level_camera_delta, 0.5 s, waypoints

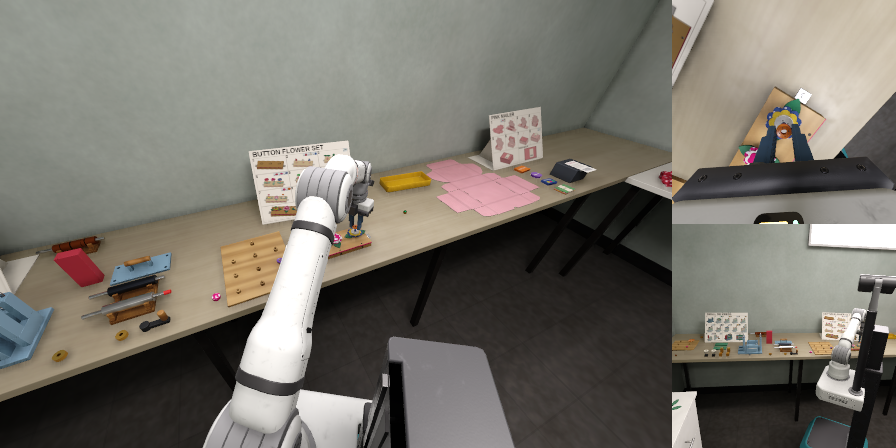R 74 613 746, 0 100 0, 87 0 -50, 21. Base. Head -82 39. Camera 684, 0 63 78, 100 0 0

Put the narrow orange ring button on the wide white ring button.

R499508500500500500494 B501500500
